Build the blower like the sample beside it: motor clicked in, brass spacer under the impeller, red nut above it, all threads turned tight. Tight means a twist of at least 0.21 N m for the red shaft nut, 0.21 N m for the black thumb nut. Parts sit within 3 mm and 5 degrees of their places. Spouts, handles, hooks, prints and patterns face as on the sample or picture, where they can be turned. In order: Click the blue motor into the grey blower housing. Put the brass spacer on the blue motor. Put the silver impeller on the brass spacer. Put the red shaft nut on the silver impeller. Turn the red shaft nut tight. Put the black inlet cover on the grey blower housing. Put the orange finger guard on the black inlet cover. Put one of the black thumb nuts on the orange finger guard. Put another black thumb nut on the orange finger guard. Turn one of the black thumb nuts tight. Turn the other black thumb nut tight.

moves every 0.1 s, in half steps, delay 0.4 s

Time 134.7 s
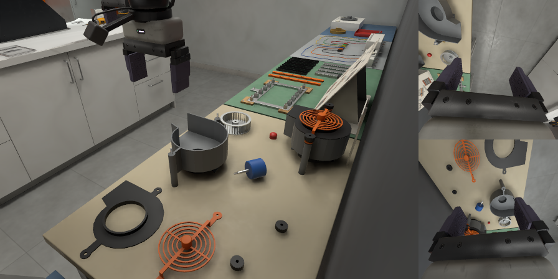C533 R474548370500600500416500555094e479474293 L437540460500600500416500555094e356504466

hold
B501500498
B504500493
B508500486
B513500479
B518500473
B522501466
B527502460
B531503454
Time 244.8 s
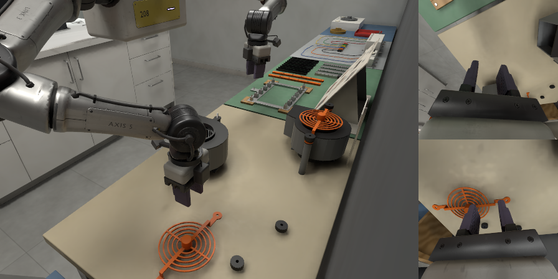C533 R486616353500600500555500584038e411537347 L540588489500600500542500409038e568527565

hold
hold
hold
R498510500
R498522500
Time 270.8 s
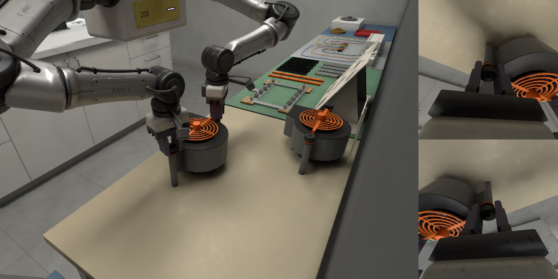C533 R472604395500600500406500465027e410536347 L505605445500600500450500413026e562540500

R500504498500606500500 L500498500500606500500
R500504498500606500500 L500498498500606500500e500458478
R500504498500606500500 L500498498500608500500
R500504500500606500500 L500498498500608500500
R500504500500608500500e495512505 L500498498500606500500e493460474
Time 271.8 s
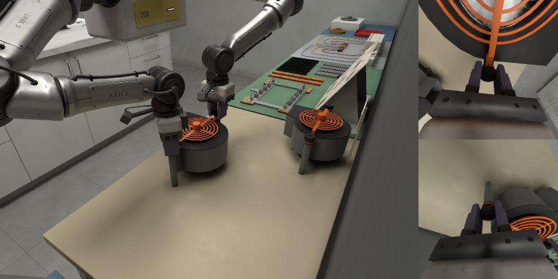C533 R472605395500600500494500600027e406543350 L505605445500600500434500575026e561519488

R500504500500606500500 L500498500500606500500
R500504500500606500500 L500498500500608500500e482464476
R500504500500606500500 L500498500500608498500
R500504500500606500500e494514509 L500498500500606500500e495490493
R500504500500606500500 L500498500500606500500
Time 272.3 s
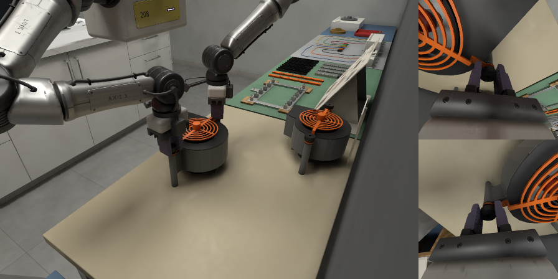C533 R472605395500600500579500561027e404547352 L505605445500600500529500596026e558510482

R500504500500606500500 L500498500500606498500e500500500
R500504500500602500500 L500498500500608498500e500500500
R500504500500582500500 L500498500500608498500e502506502
R500504500500558500500 L500498500500608498500e498496498
R500504500500532500500 L500498500500606498500
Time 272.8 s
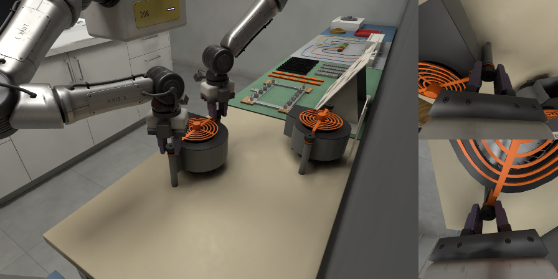C533 R472605395500600500591500459027e402551355 L505605445500600500598500518026e556506480

L500498500500602498500
L500496500500582498500
R500504500500500500510 L500496500500558498510
R500504500500500500507 L500496500500530500507
L500496500500510500500
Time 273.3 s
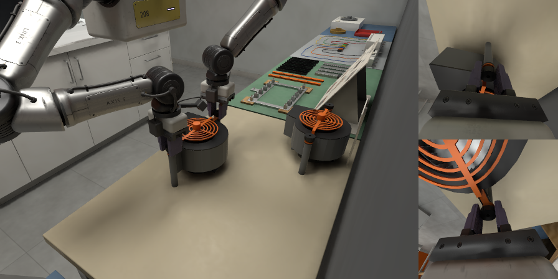C533 R472605395500600500571500430027e401554356 L505605445500600500576500435026e555503478

hold
L500500500500500498500
hold
hold
hold
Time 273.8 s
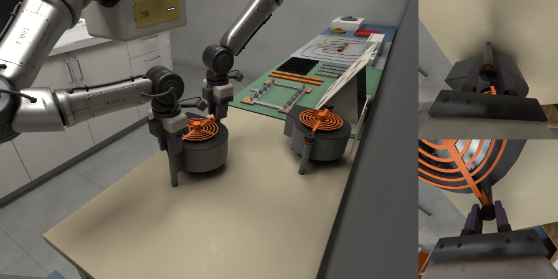C533 R472605395500600500571500430033e401554356 L504605445500600500555500417036e553501476

R502500500500456500500 L500500500500454500500
R500500500500412500500 L500500500500408500500
R500498500500396500500 L500500500500392500500
R500498500500396500500e511478486 L500500500498390500500
R500500500500396500500 L500500500498390500500
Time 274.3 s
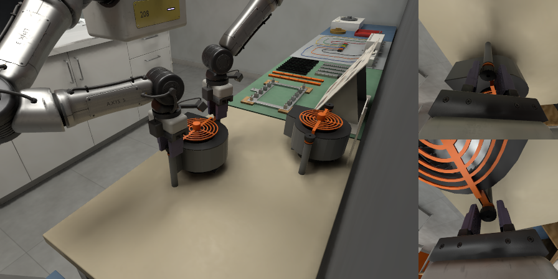C533 R472605395500600500579500439034e401553356 L504605445501600500566500425033e554502477

R500500500500396500500 L500500500500390500500e514532521
R500500500500394500500 L500500500500390500500
R500500500500394500500 L500500500500390500500
R500500500500396500500e510478492 L500500500498390500500
R500500500500396502500 L500502500498390500500
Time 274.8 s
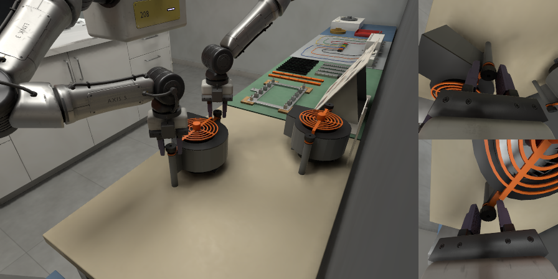C533 R472605395501600500595500531034e403549353 L504605445501600500599499517033e559511483

R500500498500394502500 L502502500500390500500
R500500500500394500500 L500502500500392500500
R500500500500396500500 L500500500498390500500e506534522
R500500500500396500500 L498500500498390500500
R500500500502394500500 L500500500500390500500
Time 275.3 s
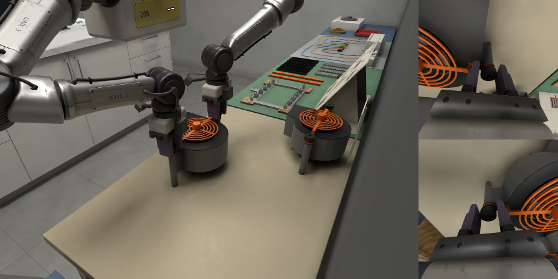C533 R472605395500600499526501597034e406544351 L505605445500600500536499593033e562522490

R500500500500394500500 L500500500500390500500
R500500500500396500500e512482492 L500500500498390500500
R500500500500396502500 L500500500498392500500
R500500500500396500500 L500500500500392500500e496536520
R500500500500394500500 L500500500500390500500
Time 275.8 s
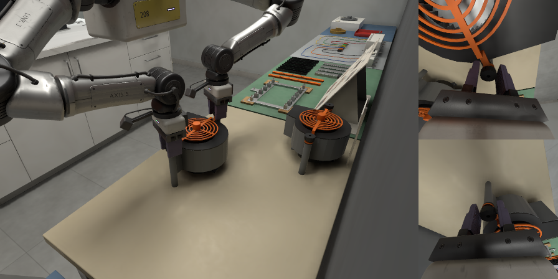C533 R472605395501600500434501575034e408541349 L504605445500600500438500579033e562532496

R500500500500394500500 L500500500498390500500
R500500500500396500500 L500502500500394500500
R500500500500396500500 L500502500500416500500
R500500498500398500500 L500500500500442500500e494520509
R500500500500418500500 L500500500500470500500
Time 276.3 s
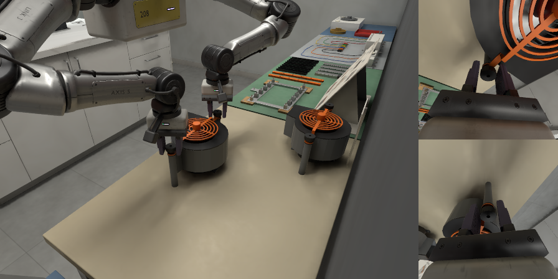C533 R472605395500600500401500486034e410537347 L505605445500600500401500488033e561543502

R500498500500444500500 L500500500500490500500
R500500500500472500500
R500500500
hold
R500500500500500500466 L500500500500500500466
